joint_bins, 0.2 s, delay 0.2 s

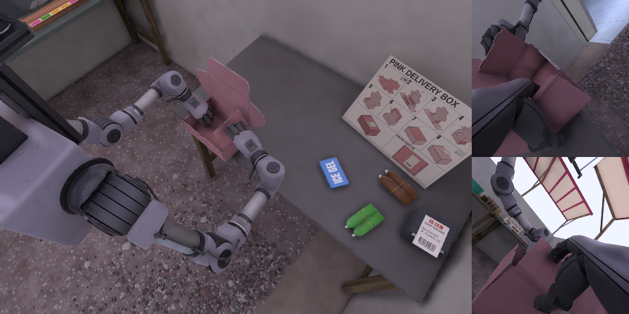R joints 1 26 79 -67 68 73, 469 -212 924, 42 61 -67, 17 68 72, 73, tips 15 4 124, 25 92 126, 5 93 125, -15 92 122, -37 91 109. L joints 29 -7 59 -148 85 70, 542 8 820, 24 -4 -97, 28 96 3, 54, tips 15 -12 124, 24 -80 125, 5 -80 125, -13 -75 122, -34 -76 110. Torso joints 483. Base. Camera 27 -536 1810, 38 28 -88, 50 -86 -6

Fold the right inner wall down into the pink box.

133 124 134 89 130 148 179 128 129 128 128 126 128 128 127 128 128 127 128 128 127 128 128 128 128 128 128 128 141 128 128 128 128 128 128 128 128 128 128 128 128 128 128 128 128 128 128 128
